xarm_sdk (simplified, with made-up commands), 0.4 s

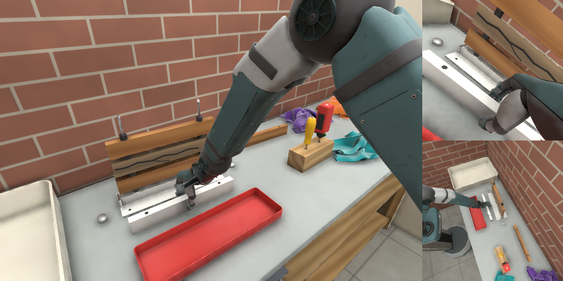R 614 140 32, 1 12 -99, 100 6 1, 35, tips 15 22 124, 24 72 126, 6 72 126. Base. Camera 105 299 527, 79 -39 -48, -46 -89 -3
arm.set_servo_cartesian([614.3, 140.2, 32.4, 179.2, -6.6, 93.6])
arm.set_gripper_position(311)
arm.move_thumb(15.2, 21.8, 124.1)
arm.move_index(24.3, 71.8, 125.5)
arm.move_middle(6.2, 71.9, 125.6)
base.move(0.0, 0.0, 0.0)

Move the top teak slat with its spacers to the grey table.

arm.set_servo_cartesian([620.2, 141.0, 122.3, 179.1, -6.7, 93.7])
arm.set_gripper_position(409)
arm.move_thumb(15.2, 15.9, 124.1)
arm.move_index(24.3, 77.6, 125.5)
arm.move_middle(6.2, 76.8, 125.6)
